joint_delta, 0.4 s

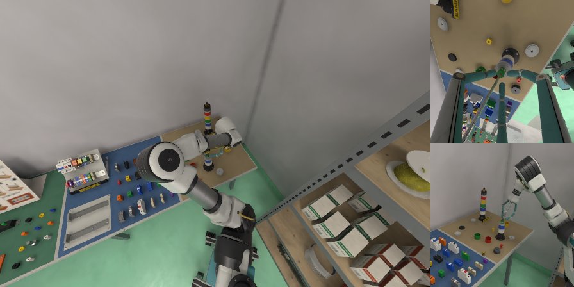R joints 147 -3 88 138 67 70 -69, 302 -541 182, 31 -1 -95, -43 89 -15, 28, tips 0 -22 199, 17 10 199, -18 10 199. Torso joints 234. Base. Head -74 53. Camera 130 -78 948, 17 -58 -80, -96 -28 0

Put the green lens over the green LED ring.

R517567436428419533502536t500483500i516509500m484510500 B500500500
